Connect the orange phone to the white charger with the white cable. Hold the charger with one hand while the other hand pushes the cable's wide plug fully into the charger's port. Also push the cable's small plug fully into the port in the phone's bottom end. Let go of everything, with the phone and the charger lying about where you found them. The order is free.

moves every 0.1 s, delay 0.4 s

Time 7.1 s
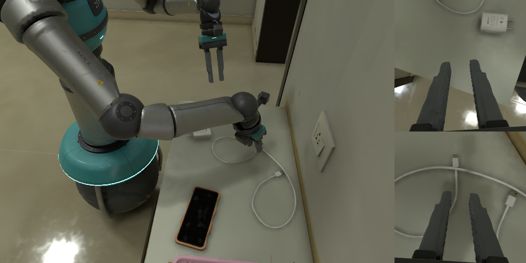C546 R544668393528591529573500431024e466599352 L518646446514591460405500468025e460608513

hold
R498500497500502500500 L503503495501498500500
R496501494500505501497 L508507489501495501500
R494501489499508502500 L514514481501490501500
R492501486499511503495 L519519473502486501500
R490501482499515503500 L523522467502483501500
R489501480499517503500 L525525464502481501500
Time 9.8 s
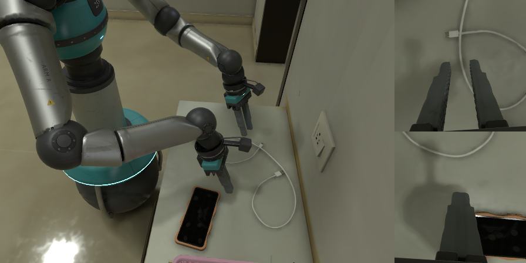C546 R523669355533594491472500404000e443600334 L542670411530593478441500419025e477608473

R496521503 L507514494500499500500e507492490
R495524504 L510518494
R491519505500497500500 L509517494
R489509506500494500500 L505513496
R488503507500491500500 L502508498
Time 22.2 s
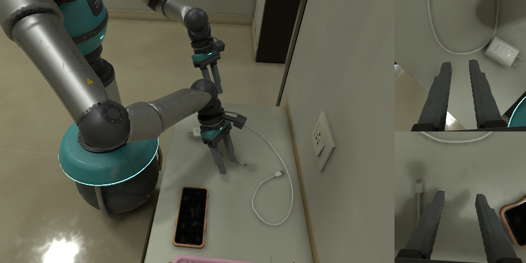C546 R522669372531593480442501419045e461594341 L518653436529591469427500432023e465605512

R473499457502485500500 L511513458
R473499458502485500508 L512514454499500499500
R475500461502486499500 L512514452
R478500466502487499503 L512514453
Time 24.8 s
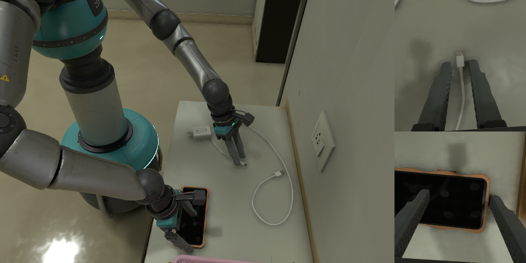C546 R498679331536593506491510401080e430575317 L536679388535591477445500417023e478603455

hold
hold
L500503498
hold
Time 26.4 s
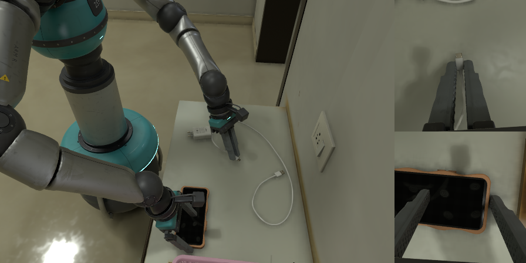C546 R498679331537593508491512401080e430575317 L529671386529591472430500429010e483600462

L478498494499518500500
L476499492499517500500
L475501489499517500500
L474505484499517501500
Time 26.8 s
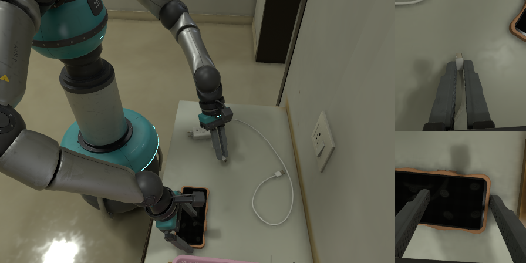C546 R498679331537593508491512401080e430575317 L520670384520591465413500451010e484601467

L474509481500516501500
L482515483500510500500
L492518486500504500500
L497516490
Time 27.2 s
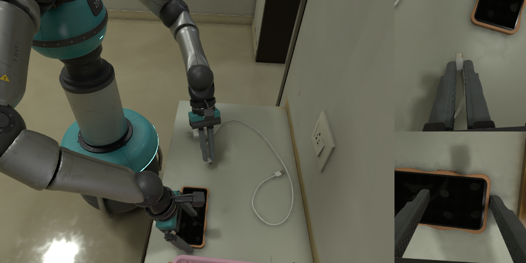C546 R498679331537593508491512401080e430575317 L510669381511591459403501476010e484601469

L499512493
L500507497
hold
L501501500
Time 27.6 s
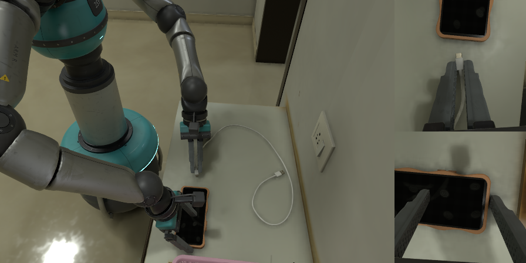C546 R498679331536593508491512401080e430575317 L502675374504591458400500492010e481602461

hold
hold
L501501497499502500500
L501502495498503500500
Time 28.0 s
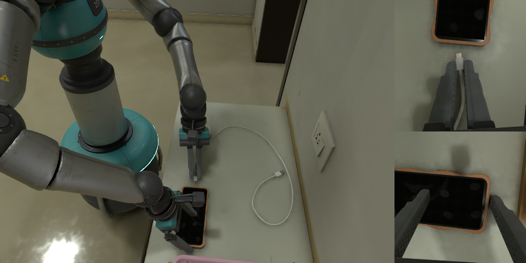C546 R498679331537593508491512401080e430575317 L501678372504591458400500492010e479603458

L501502494498503500500
L501502494498502500500
L500502494
L500502496
L500501497
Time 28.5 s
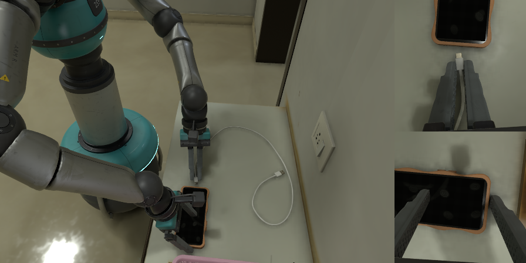C546 R498679331536593508491512401080e430575317 L501678371503590457400500494010e479603458

L500501498500501500500
L500502498
L499503498
L498502499
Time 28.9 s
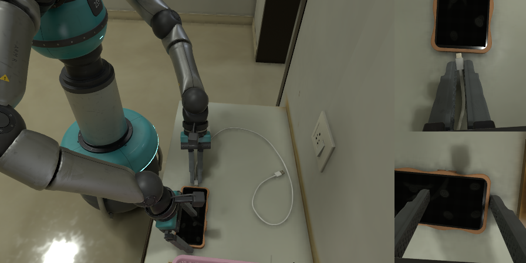C546 R498679331536593508491512401080e430575317 L502679369502589455400500496010e478603456

L498500499
L498500499500501500500
L497501499500502500500
L497501499500503500500
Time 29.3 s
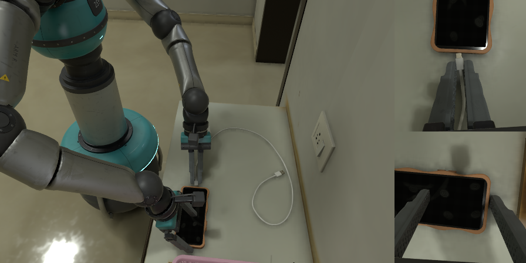C546 R498679331537593508491512401080e430575317 L502679369502589455400500496010e478603455

L498500498500505501500
L499500498500506501500
L499501497500507501500
L500500497499507500500
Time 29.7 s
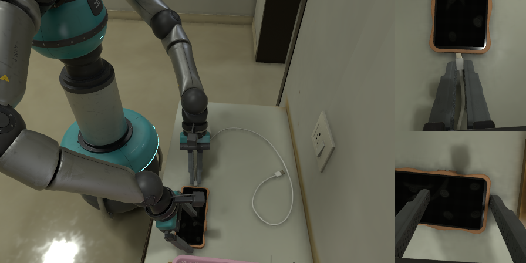C546 R498679331536593508491512401080e430575317 L501679369502589455400501497010e478603455

L500500497499506500500
L500500496500505500500
L500500496500504500500
L500500496499503500500
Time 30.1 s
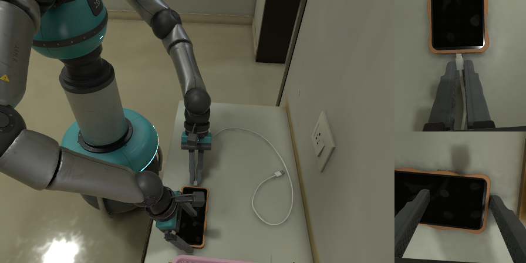C546 R498679331536593508491512401080e430575317 L501679369498590456400501505010e478602454

L500500496
hold
hold
Le502497497
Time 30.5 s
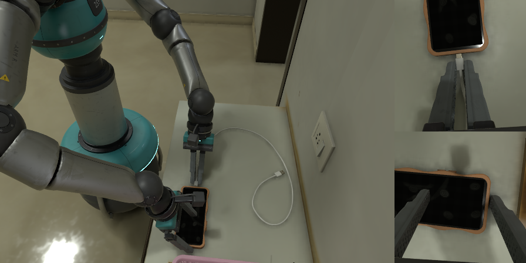C546 R498679331537593508491512401080e430575317 L502679369495590456401501513010e478601452

Le506492496
Le508489496
Le509488496
Le508488495
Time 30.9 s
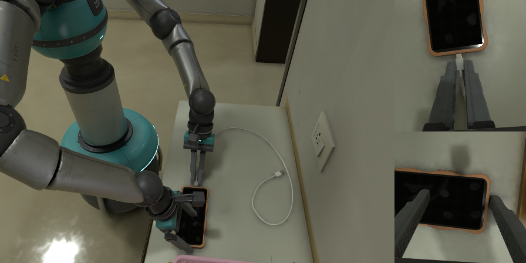C546 R498679331536593508491512401080e430575317 L502679369495590456401501514010e478601452

Le507488494
L499500497e506488493
R498510500 L499500497500500500500e505489492
R498510503 L499500496503500500500e500492488
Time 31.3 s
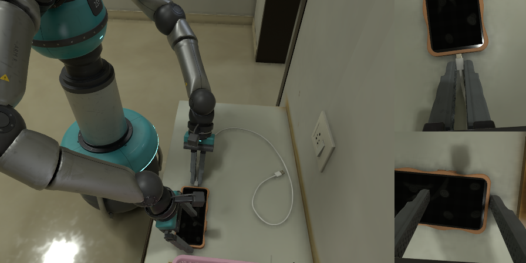C546 R498679331537593508491512401080e430575317 L502679368495590456401501514010e482597451

R499509506 L499500494503499500500
R499509509 L499501491498498500500
R499509510 L499501489495499500500
R500509512 L499500487500501500500
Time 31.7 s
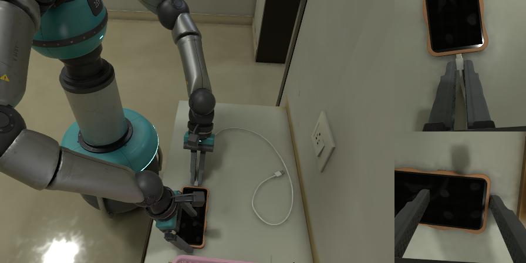C546 R498679331536593507491511401080e430575317 L502679368495590457401501514010e484591449

R500509513 L498499485503502500500
R500509515 L497500484496500500500
R500508517 L495500484491498500500
L495500484496500500500
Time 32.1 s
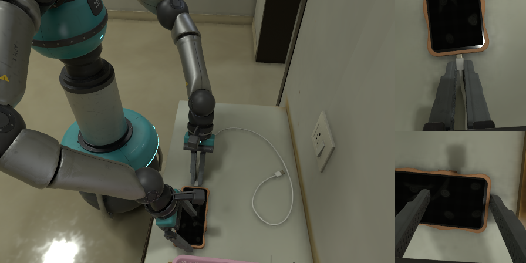C546 R498679332536593505490509401080e430576317 L502679368495591459401501513010e484591447

R500508518 L495499483501502500500
L495500483496500500500
L495500484490498501500
L495499485493499501500
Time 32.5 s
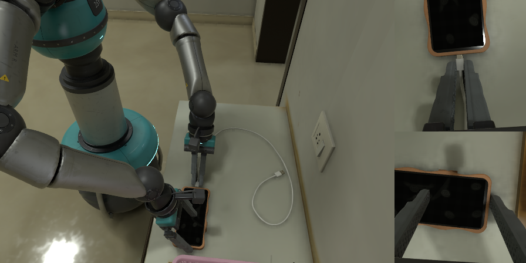C546 R498679331536593503489508401080e430576317 L502679367496592461401501512010e483590445

R501509517 L495499486497501500500
R500509513 L495499490495501500500
R500510508 L496500495493500501500
R499511503e507503502 L496500499494500501500
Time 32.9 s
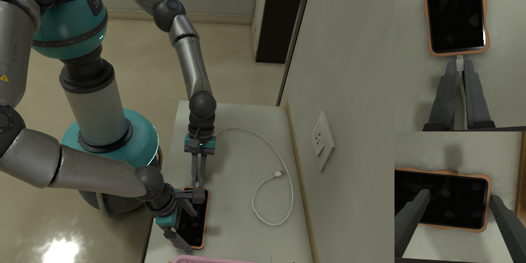C546 R498678331536593503488507401080e430576317 L503680367496592462401500513010e482590444

R498511499 L496500502496500501500
R498511498 L498500502
L499500502
R499508499 L499500501500501501500
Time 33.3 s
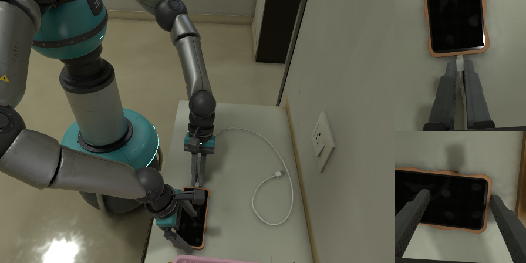C546 R498679331536593505490509401080e430576317 L502680367496591459401501513010e483591445

R499507499 L499500500
hold
hold
R500506503 L500500496502501500500
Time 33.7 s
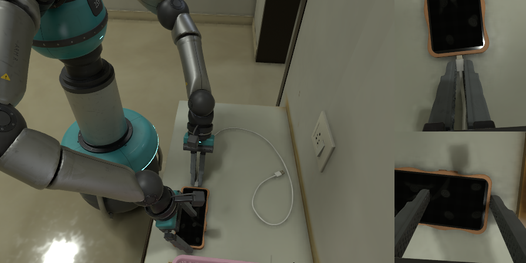C546 R498679331536593507491511401080e431575317 L502679367496590456401502513010e484591448

R500506506 L500499493503502500500
R500506509 L499500490499500500500
R501506511 L499500488494498500500
R501506514 L498500486498501500500
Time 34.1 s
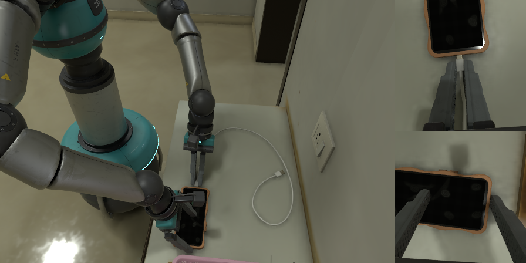C546 R498679331536593507491511401080e431575317 L502679367495590457401501513010e484591448

R501506515 L498499484503503499500
R502506517 L497500483498500499500
R502506518 L495500483490497500500
R502506520 L495499483493499501500
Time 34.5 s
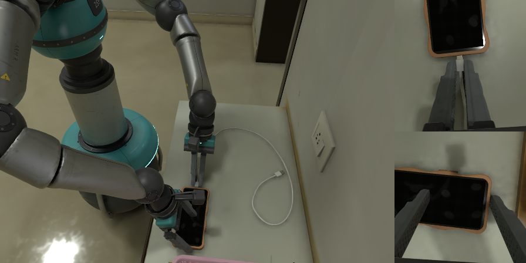C546 R498679331536593504490509401080e431575317 L502679367495591459401501514010e483591446

R502506521 L495499483498501501500
L495499482496499500500
L494499483492498500500
L495499483494499500500
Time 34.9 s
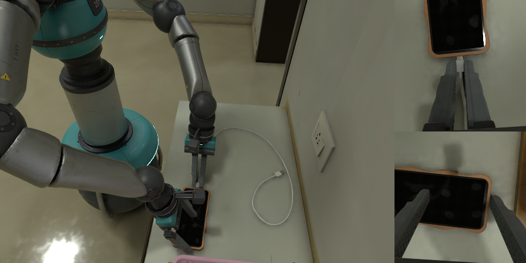C546 R498678331535594503488507401080e431575317 L503680366496592460401502514010e482591443

R502506520 L495499484497501500500
R502506516 L495499488495501500500
R501507511 L496499492492500501500e505500508
R501507507 L496499496e506499510
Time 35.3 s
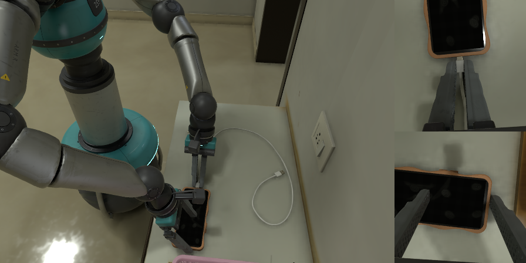C546 R498678331535594502488507401080e430575317 L503680366496592462401501514010e481591442

R500507503 L497499498495500501500
L497499499
R499506502
hold
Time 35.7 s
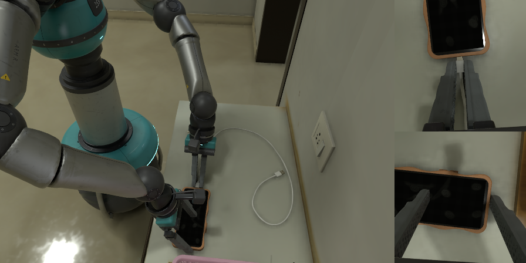C546 R498678331535593503489507401080e430575317 L503680366495591459401502515010e482590443

hold
R500506505 L500499498500500500500
R500505509 L500499498502500500500
R501505512 L501499497502499500500
R501505513 L500499496501499499500
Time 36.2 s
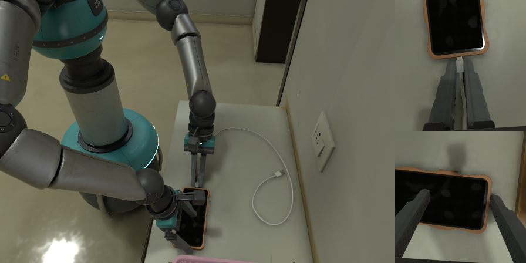C546 R498679331536593505491509401080e430575317 L502680366495590457401502515010e484590446

R501505514 L499498494501501499500
R501505515 L498498493501502500500
R501505515 L498497492500500500500
R501505515 L498497491498498500500
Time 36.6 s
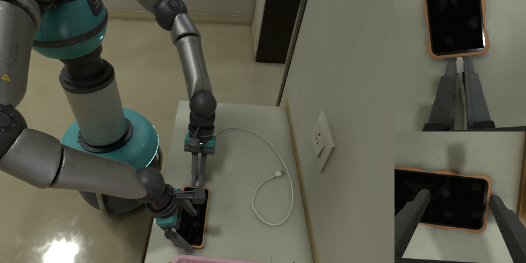C546 R498679332536593505490509401080e431575317 L503679367496592461401501514010e483590444

R501506515 L497498491496500500500
L497499491494502500500
R501506515 L497499490494500501500
L497500490495499501500
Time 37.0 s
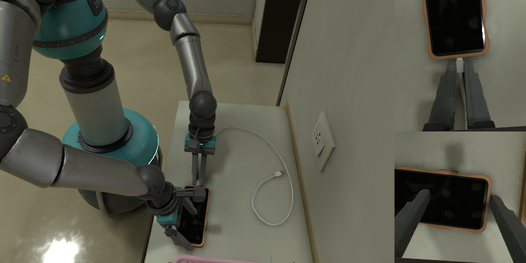C546 R498679333535593504489508401080e431575317 L503679368496594465401501515010e483589442

R501506514 L497501491495500500500
L497501492495502500500
L497500492498501500500
L498499492500500500500
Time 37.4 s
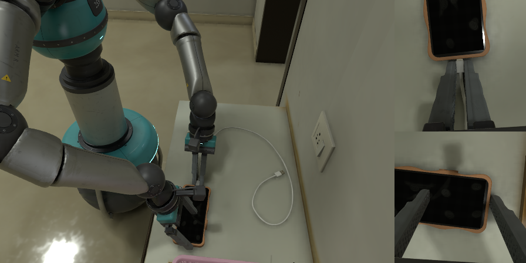C546 R498678333535593503489507401080e431576317 L503679367496592462401501514010e483589444

L498499492500500500500
hold
hold
R500506509 L498499494497500500500
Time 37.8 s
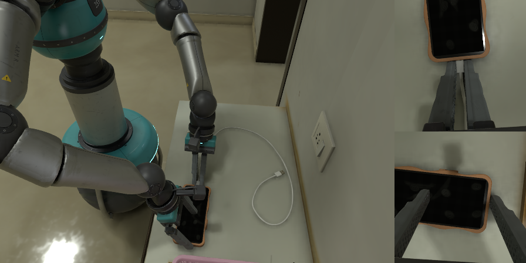C546 R498678333535593503489507401080e431576318 L503679367496592461401502515010e483590445

R500507506 L499500496
R500507503 L500500497
R499506501 L500500499
R499506499 L501500500498500500500
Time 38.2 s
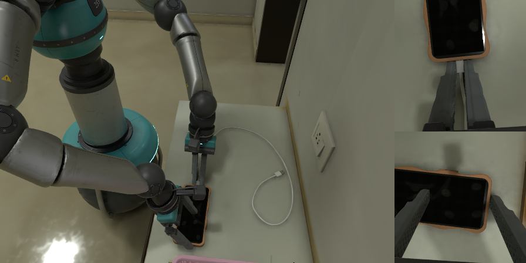C546 R498678333535593503489507401080e431576318 L503679367496593462401502515010e483589443

L501500501
L501500502
hold
L501500501
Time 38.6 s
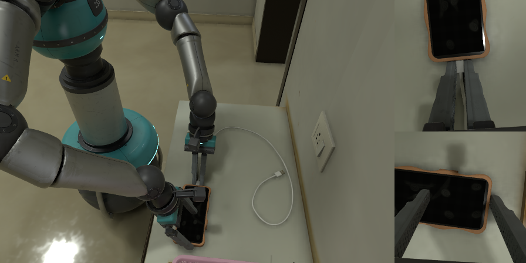C546 R498679333536593505490509401080e431575317 L503679367496592460401502514010e483589445

L501500500
hold
hold
hold
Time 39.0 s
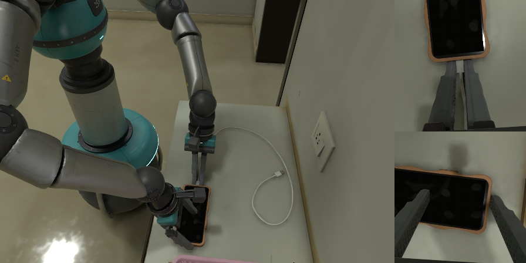C546 R499679333536593506491510401080e431575317 L503679368496591460401502514010e484590445

hold
L502500500
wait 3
L501500500500500500511
hold
hold
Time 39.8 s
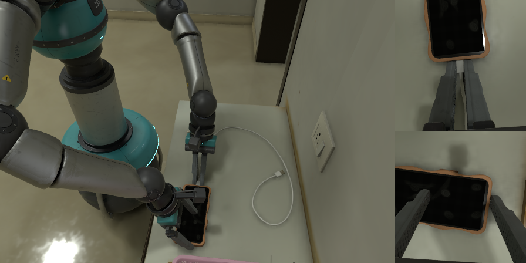C546 R499679333536593507491511401080e431575317 L503679368496591460401502515010e484590445

hold
hold
hold
R498502499 L500497500
R498497499 L500492502
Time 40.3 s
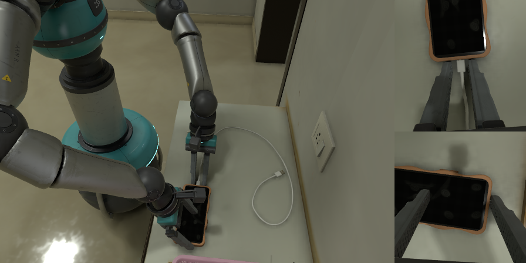C546 R499679333536593507491511401080e431575317 L503679368496591460401502515021e484590445

R501487499 L501482505500501500500
R507475502499499500500 L501472509500502499500
R516476509499496499490 L500474514502505497504
R529487520499491497500 L498486518504510494500
R539496527500489496484 L497496520505513492504
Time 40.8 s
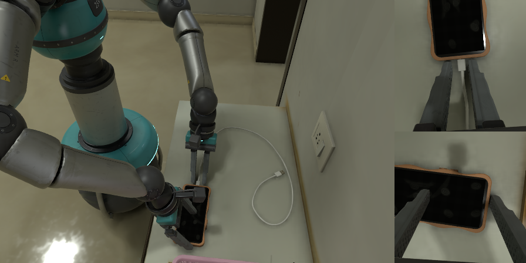C546 R498678333535594506491510401080e430575317 L503677368496591460401502515021e485588446

R542500529500489496500 L498500521505515491500
R542501530499488495492e531514514 L498501521506515491504
R542501530499488495500 L498501521506515491500
R542500530499489495491 L498501520506515492503
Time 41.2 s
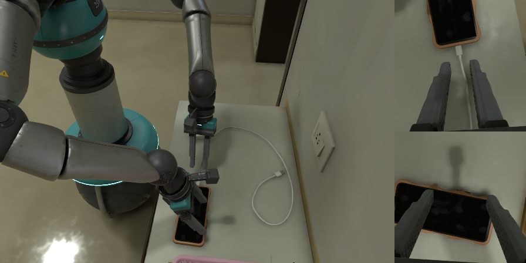C546 R508670339537592508500509400066e432574317 L503668375498593464404508526027e493578453

R541500530499489494500 L498501521507515493500e503496506
R541500529499489494491 L497501521507515493503e503497507
R542501529499489494500 L497501520507515493500e503492505
R540501528499490494493 L498501520507515493504e502494502
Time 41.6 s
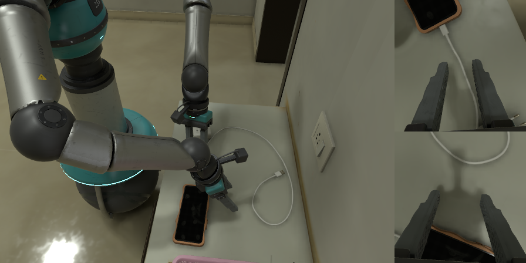C546 R526670352541590515518507402049e445580323 L502668384504596471414518548034e495572456

R536500526498491495500 L498500520507515494500e502498507
R529499521498492496500 L498500521508516494503e502499507
R519500514499495497500 L497501521508516494500e502497506
R510500506500498498500 L498501521508515495503e501500505
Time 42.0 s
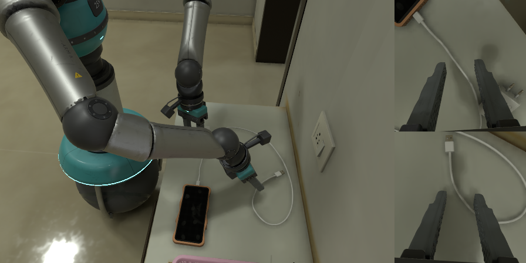C546 R544671366546586521535504407032e459586334 L501669393510598480430521568041e497570458

R504500502 L498501520508515495500e501503508
R500501500500500499497 L497500519509515495503e501501507
R499501500500500500497 L497500520509515496500e501499504
R500500500500500500500 L498500520508514496503e501500506
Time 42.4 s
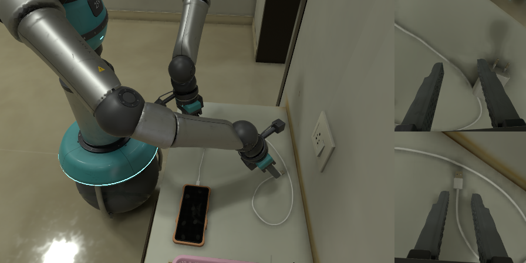C546 R555670374548584524544501410029e468589344 L500669402515598489450517585047e498568461

L498501518508513497500e500506508
L498500513507510498500e500505506
L499500509505507499500
L499500506503504499500
